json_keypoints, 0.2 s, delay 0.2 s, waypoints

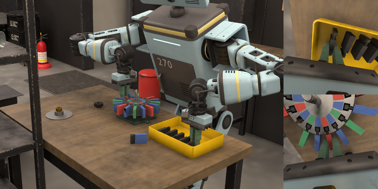R 295 -117 71, 0 0 -100, 100 2 0, 11. L 328 358 33, 0 1 -100, 1 -100 -1, 11. Base. Camera 1363 1268 682, -61 -72 -32, -77 64 2
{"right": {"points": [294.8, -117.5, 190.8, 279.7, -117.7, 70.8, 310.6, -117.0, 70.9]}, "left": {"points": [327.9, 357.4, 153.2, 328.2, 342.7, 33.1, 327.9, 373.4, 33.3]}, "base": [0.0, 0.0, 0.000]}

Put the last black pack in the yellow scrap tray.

{"right": {"points": [295.3, -116.0, 190.8, 285.6, -116.6, 70.8, 305.6, -116.3, 70.8]}, "left": {"points": [328.2, 358.1, 155.2, 328.5, 348.8, 35.1, 328.2, 368.8, 35.2]}, "base": [-0.3, -0.2, 0.000]}
